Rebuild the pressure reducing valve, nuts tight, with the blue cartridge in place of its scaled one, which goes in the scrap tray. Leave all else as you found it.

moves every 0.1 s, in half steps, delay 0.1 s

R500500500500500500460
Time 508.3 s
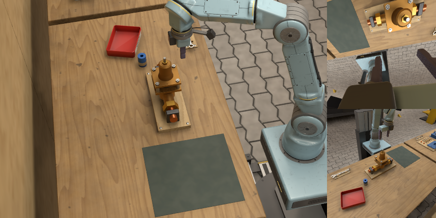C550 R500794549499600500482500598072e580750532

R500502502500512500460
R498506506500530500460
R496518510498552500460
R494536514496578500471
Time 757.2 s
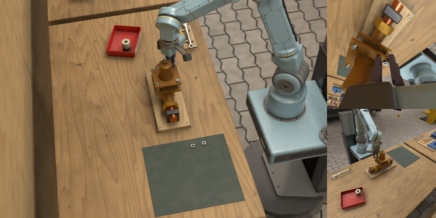C550 R488833577495600493557508582015e566752585

R530500476
R528498476
R516498488
R504500500
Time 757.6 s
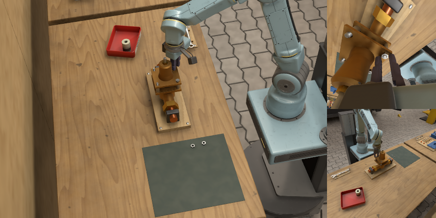C550 R493833573495600493557508582015e570750582

R498502506
R500500504
hold
R500500500
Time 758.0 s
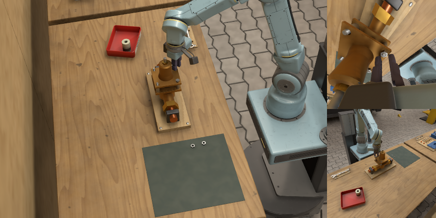C550 R494833573495600493557508582015e571750582

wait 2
R502500502
R500500504
R494500510
R484500516
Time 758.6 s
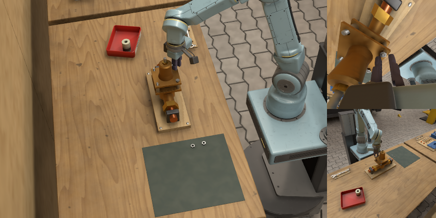C550 R494833573495600493557508582015e571750582

R476500524
R474500524
R480500514
R490500498
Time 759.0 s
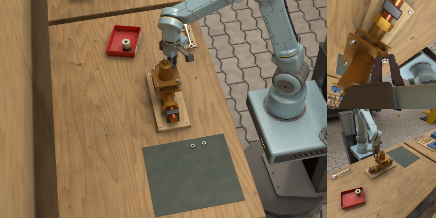C550 R489833577495600493557509582015e566752585

R506500482
R520500480
R530500476
R528500476
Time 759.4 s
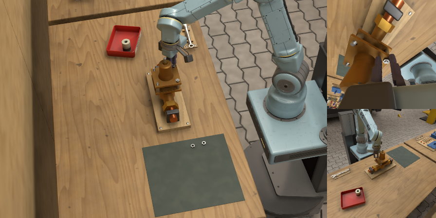C550 R490833575495600493557508582016e568751583

R520500488
R510500500
R494500516
R480500522
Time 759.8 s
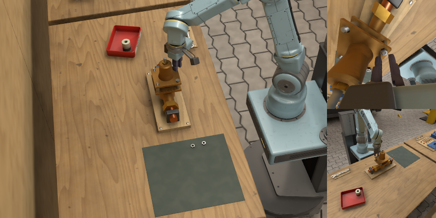C550 R494833573495600493557508582015e571750582

R472500522
R472500524
R484500514
R496500500
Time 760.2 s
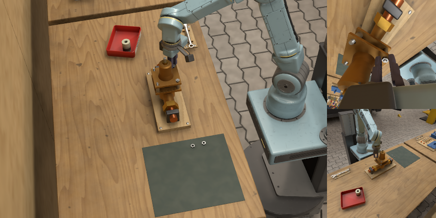C550 R489833577495600493557508582015e567752584

hold
hold
hold
R500500498500500500503
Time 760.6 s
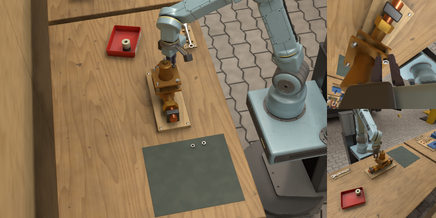C550 R489833576495600493557508582015e567752584

R500500496500498500500
R510502490506478498500
R518502486512458496500e504500500
R516500490508444498500
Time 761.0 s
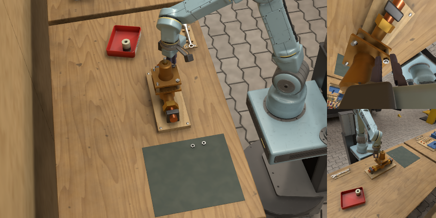C550 R490833575497600496547505588018e567751584

R508500498502436500500
R506500500500434500500
R504502502502440500490
R502502506502464502500
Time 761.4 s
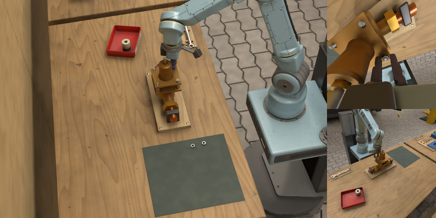C550 R492833574499600498501502600018e568751585

R500500504500494502500
R500500502498536500500
R498500500498574498500
R496500500500590496500
